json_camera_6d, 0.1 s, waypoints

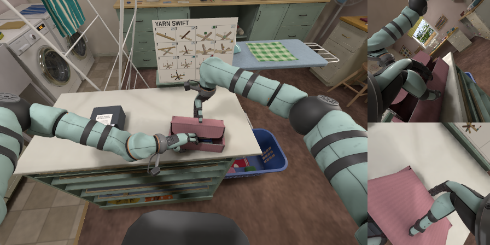R 57 -17 601, -5 97 23, -10 -23 97, 81, tips 13 -16 101, 17 86 105, 4 87 106. L 22 89 556, 46 37 81, -78 60 17, 43, tips 12 -11 104, 18 -68 105, 4 -65 105. Base. Camera 550, 0 -62 -78
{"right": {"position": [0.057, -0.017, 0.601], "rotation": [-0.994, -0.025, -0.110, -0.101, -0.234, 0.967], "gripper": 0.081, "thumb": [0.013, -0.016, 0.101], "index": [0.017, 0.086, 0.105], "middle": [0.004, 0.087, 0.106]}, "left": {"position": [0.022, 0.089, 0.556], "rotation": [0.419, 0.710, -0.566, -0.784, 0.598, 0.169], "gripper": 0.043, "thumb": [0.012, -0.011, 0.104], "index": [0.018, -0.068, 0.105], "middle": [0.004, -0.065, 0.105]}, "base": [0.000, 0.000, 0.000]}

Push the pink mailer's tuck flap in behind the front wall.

{"right": {"position": [0.057, -0.015, 0.602], "rotation": [-0.993, -0.022, -0.113, -0.105, -0.245, 0.964], "gripper": 0.074, "thumb": [0.012, -0.008, 0.103], "index": [0.019, 0.085, 0.105], "middle": [0.004, 0.089, 0.105]}, "left": {"position": [0.022, 0.082, 0.559], "rotation": [0.434, 0.703, -0.563, -0.777, 0.608, 0.160], "gripper": 0.046, "thumb": [0.013, -0.011, 0.104], "index": [0.018, -0.068, 0.106], "middle": [0.000, -0.072, 0.105]}, "base": [0.000, 0.000, 0.000]}
